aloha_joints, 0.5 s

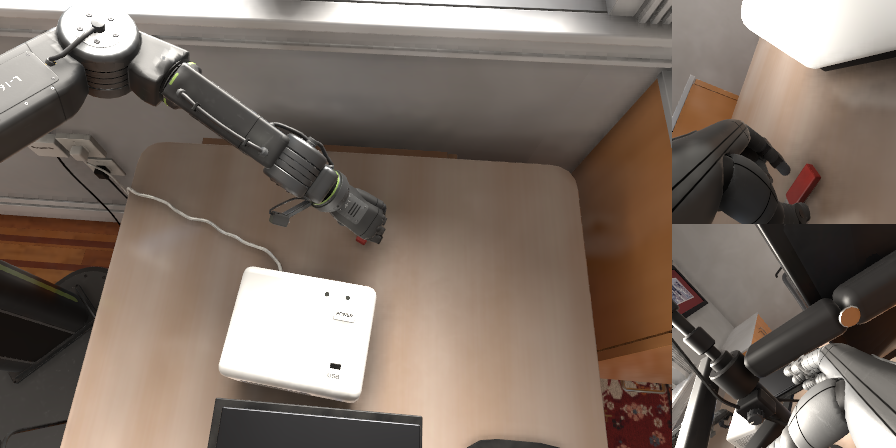R joints 60 48 -27 126 104 -62 80, 394 -53 415, -39 87 -29, 92 37 -14, 81, tips 13 -10 103, 18 89 104, 3 90 105, -11 90 102, -24 88 86. L joints -63 68 46 89 61 -33 1, 337 676 22, -5 29 -96, -98 -22 -1, 18, tips 13 -18 105, 13 -60 105, 5 -36 62, -8 -34 55, -18 -33 50. Torso joints 592. Camera 545 460 781, -30 22 -93, 64 76 -3
[-1.094, 1.185, 0.806, 1.548, 1.062, -0.580, 0.026, 0.22, 0.013, -0.018, 0.105, 0.013, -0.060, 0.105, 0.005, -0.036, 0.062, -0.008, -0.034, 0.055, -0.018, -0.033, 0.050, 1.039, 0.845, -0.463, 2.191, 1.811, -1.080, 1.405, 1.00, 0.013, -0.010, 0.103, 0.018, 0.089, 0.104, 0.003, 0.090, 0.105, -0.011, 0.090, 0.102, -0.024, 0.088, 0.086, 0.592]

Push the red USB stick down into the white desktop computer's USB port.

[-0.789, 1.027, 0.573, 1.726, 0.303, -0.782, 0.212, 0.23, 0.013, -0.018, 0.105, 0.013, -0.060, 0.105, 0.005, -0.037, 0.062, -0.008, -0.034, 0.055, -0.018, -0.033, 0.050, 1.036, 0.846, -0.463, 2.193, 1.810, -1.078, 1.405, 1.00, 0.013, -0.010, 0.103, 0.018, 0.089, 0.104, 0.003, 0.090, 0.105, -0.011, 0.090, 0.102, -0.024, 0.088, 0.086, 0.593]
